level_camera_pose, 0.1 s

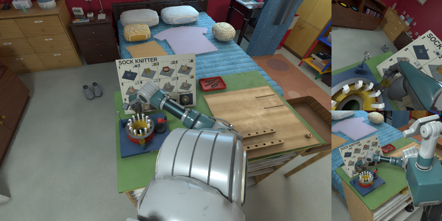R -146 645 539, -1 100 0, -64 -1 77, 19, tips 15 30 125, 23 64 125, 6 65 125, -10 43 56, -22 42 51. Base. Head -70 50. Camera 742, 0 77 64, 100 0 0
R463661385499600500436499577019t500500500i500500500m500500500r500500500l500500500 B500500500 E500500

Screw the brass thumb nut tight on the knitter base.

R464661385499600500414499551021i500502500m500502500r500499500
